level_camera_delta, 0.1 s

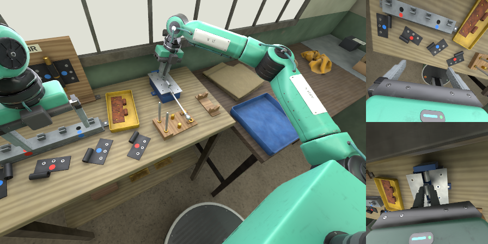R -33 476 617, -23 96 -13, 83 26 49, 15. L -250 356 208, 0 100 0, 81 0 59, 110. Base. Camera 552, 10 80 60, 99 -12 0

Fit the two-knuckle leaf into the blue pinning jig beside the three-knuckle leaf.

R499506499500500500485 L500500500500500500500 B500500500
